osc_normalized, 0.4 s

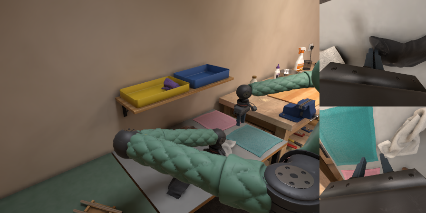R 620 -362 162, 0 0 -100, -9 100 0, 40. L 558 -38 19, 5 9 -99, 48 87 10, 4. Camera -49 678 856, 75 -50 -43, -57 -82 -6

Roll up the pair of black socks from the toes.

[0.000, 0.000, 0.000, 0.000, 0.000, 0.000, 0.26, 0.008, 0.015, 0.025, -0.064, 0.029, 0.000, 0.93]
